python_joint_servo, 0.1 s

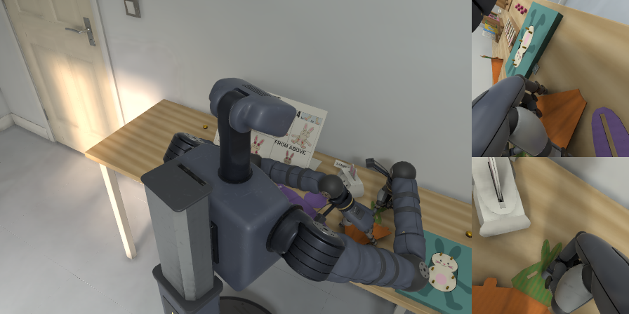R joints 52 29 -45 86 52 -91 30, 576 -155 14, -39 6 -92, 91 18 -37, 0, tips 21 44 80, 17 47 124, 6 44 74, -10 40 66, -23 39 60. L joints 52 3 -73 100 35 -70 -3, 443 -169 15, 33 5 -94, -14 99 0, 71, tips 15 12 123, 15 -105 124, 6 -43 75, -10 -40 66, -22 -39 59. Torso joints 581. Base. Camera -394 -475 987, 53 57 -63, 73 -68 0
right.servo_j([0.903, 0.500, -0.790, 1.493, 0.910, -1.583, 0.530])
right.gripper.move(0.000)
right.move_thumb(0.021, 0.044, 0.080)
right.move_index(0.017, 0.047, 0.124)
right.move_middle(0.006, 0.044, 0.074)
right.move_ring(-0.010, 0.040, 0.066)
right.move_little(-0.023, 0.039, 0.060)
left.servo_j([0.915, 0.056, -1.280, 1.738, 0.610, -1.225, -0.053])
left.gripper.move(0.071)
left.move_thumb(0.015, 0.012, 0.123)
left.move_index(0.015, -0.105, 0.124)
left.move_middle(0.006, -0.043, 0.075)
left.move_ring(-0.010, -0.040, 0.066)
left.move_little(-0.022, -0.039, 0.059)
torso.move(0.581)
base.move(0.000, 0.000, 0.000)

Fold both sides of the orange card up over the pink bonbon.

right.servo_j([0.897, 0.501, -0.792, 1.493, 0.908, -1.579, 0.530])
right.move_thumb(0.021, 0.044, 0.081)
right.move_index(0.017, 0.048, 0.125)
right.move_little(-0.022, 0.039, 0.060)
left.servo_j([0.913, 0.056, -1.281, 1.735, 0.609, -1.221, -0.055])
left.gripper.move(0.064)
left.move_thumb(0.015, 0.007, 0.124)
left.move_index(0.015, -0.101, 0.125)
left.move_middle(0.007, -0.043, 0.074)
left.move_little(-0.021, -0.039, 0.059)
